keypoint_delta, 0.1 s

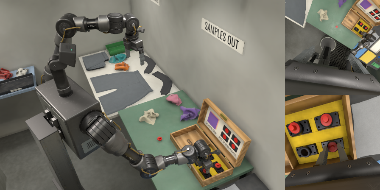R 253 1318 936, 16 98 7, 38 0 -93, 31. L -106 696 1217, 0 100 0, 65 0 -76, 110. Base. Camera 1376, -6 61 79, 100 9 0

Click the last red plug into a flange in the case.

R500484501 L500500500
